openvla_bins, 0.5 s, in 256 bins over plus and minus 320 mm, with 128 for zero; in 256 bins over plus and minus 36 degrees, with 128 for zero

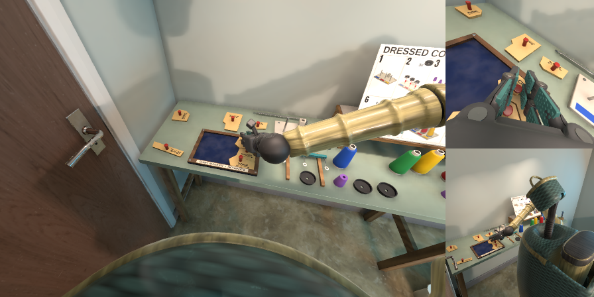R 97 -42 725, -21 -18 96, 96 -19 18, 15. Camera 1359, 0 -67 -74

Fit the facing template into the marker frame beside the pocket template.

128 128 128 128 128 128 72
